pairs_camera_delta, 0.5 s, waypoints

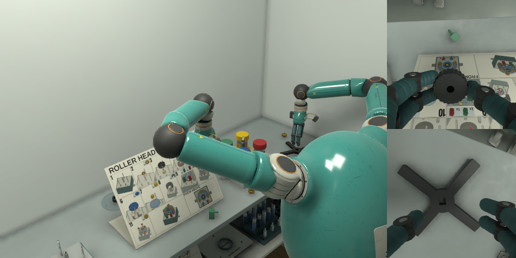R 494 46 1816, 5 90 44, -46 41 -79, 65, tips 0 -42 145, 12 41 147, -12 41 147. L 40 122 1402, 3 88 47, -81 30 -50, 29, tips 0 24 145, 12 -23 146, -12 -22 146. Base. Camera 979, -4 -89 -46

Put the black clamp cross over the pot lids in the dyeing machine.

R: position x=+11 y=+25 z=+19 rotation rx=-0.1 ry=-1.3 rz=-0.7 grip=+1 index index_x=+0 index_y=+1 index_z=+0 middle middle_x=+0 middle_y=+0 middle_z=+0 | L: position x=+0 y=+0 z=+0 grip=-15 thumb thumb_x=+0 thumb_y=-18 thumb_z=-6 index index_x=+0 index_y=+16 index_z=-5 middle middle_x=+0 middle_y=+12 middle_z=-4 | base forward=+0 left=+0 turn_left=+0.0
